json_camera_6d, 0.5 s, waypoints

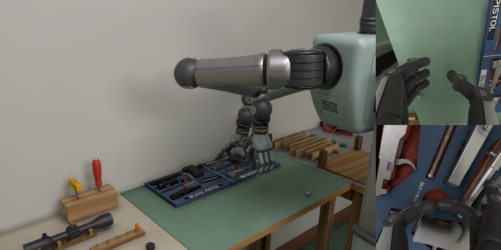R 223 170 1749, -15 91 38, -91 -28 31, 0, tips 0 -11 129, 23 83 143, 0 5 130, -23 86 142. L 263 164 1408, 1 95 32, -47 -28 84, 29, tips 0 24 145, 23 -23 146, 0 -23 147, -23 -23 147. Base. Camera 739, 0 -95 -32
{"right": {"position": [0.223, 0.170, 1.749], "rotation": [-0.392, 0.296, -0.871, -0.908, -0.278, 0.314], "gripper": 0.000, "thumb": [0.000, -0.011, 0.129], "index": [0.023, 0.083, 0.143], "middle": [0.000, 0.005, 0.130], "ring": [-0.023, 0.086, 0.142]}, "left": {"position": [0.263, 0.164, 1.408], "rotation": [-0.885, 0.155, -0.439, -0.465, -0.277, 0.841], "gripper": 0.029, "thumb": [0.000, 0.024, 0.145], "index": [0.023, -0.023, 0.146], "middle": [0.000, -0.023, 0.147], "ring": [-0.023, -0.023, 0.147]}, "base": [0.000, 0.000, 0.000]}

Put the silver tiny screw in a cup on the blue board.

{"right": {"position": [0.224, 0.166, 1.750], "rotation": [-0.391, 0.297, -0.871, -0.909, -0.275, 0.314], "gripper": 0.001, "thumb": [0.000, -0.013, 0.129], "index": [0.023, 0.084, 0.143], "middle": [0.000, 0.007, 0.130], "ring": [-0.023, 0.086, 0.142]}, "left": {"position": [0.263, 0.164, 1.408], "rotation": [-0.885, 0.153, -0.439, -0.465, -0.277, 0.841], "gripper": 0.030, "thumb": [0.000, 0.025, 0.145], "index": [0.023, -0.023, 0.146], "middle": [0.000, -0.023, 0.147], "ring": [-0.023, -0.023, 0.147]}, "base": [0.000, 0.000, 0.000]}
